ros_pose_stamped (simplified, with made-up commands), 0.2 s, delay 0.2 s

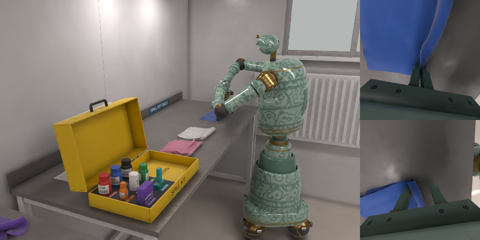R 392 -62 23, -20 1 -98, -98 4 20, 47. L 414 98 15, 4 0 -100, -100 3 -4, 5. Base. Camera -260 2138 667, 41 -86 -30, -90 -43 -1
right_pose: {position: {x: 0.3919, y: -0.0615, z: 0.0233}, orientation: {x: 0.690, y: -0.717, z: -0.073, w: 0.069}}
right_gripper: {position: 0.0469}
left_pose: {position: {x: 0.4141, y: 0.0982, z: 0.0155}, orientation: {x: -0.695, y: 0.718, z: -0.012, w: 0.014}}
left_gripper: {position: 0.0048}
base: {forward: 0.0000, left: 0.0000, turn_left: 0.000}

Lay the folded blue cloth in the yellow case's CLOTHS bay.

right_pose: {position: {x: 0.3785, y: -0.0614, z: 0.0250}, orientation: {x: 0.693, y: -0.720, z: -0.022, w: 0.016}}
right_gripper: {position: 0.0659}
left_pose: {position: {x: 0.4142, y: 0.0985, z: 0.0150}, orientation: {x: -0.695, y: 0.718, z: -0.012, w: 0.014}}
left_gripper: {position: 0.0016}
base: {forward: 0.0000, left: -0.0002, turn_left: 0.000}
